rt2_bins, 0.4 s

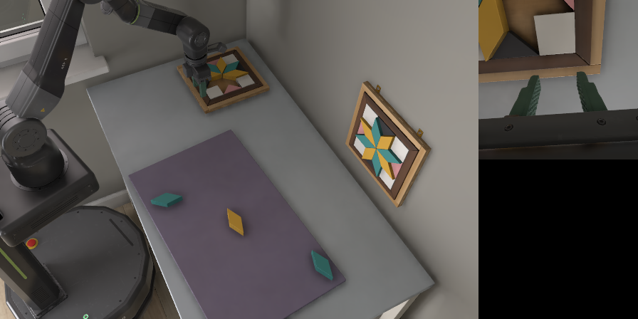R 613 -77 63, 1 0 -100, -27 -96 0, 46. Base. Camera -61 -997 1169, 41 44 -80, 73 -68 0

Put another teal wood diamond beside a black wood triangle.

0 52 73 128 128 129 132 149 128 128 128
